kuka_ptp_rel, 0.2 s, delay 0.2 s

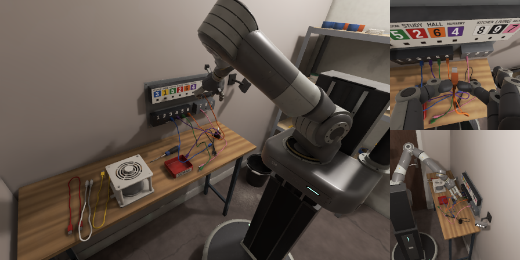R joints 25 55 -84 126 -70 -50 -142, 29 -575 1152, -11 -56 -82, -99 15 3, 8, tips 0 -17 158, 30 94 177, 0 14 159, -30 97 176. Torso joints 919. Base. Camera 658 162 1562, -52 -66 -55, -81 58 7

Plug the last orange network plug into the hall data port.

PTP_REL {A1 2.29, A2 1.64, A3 2.45, A4 -2.49, A5 3.42, A6 -0.06, A7 -2.53}
GRIP(0.0)
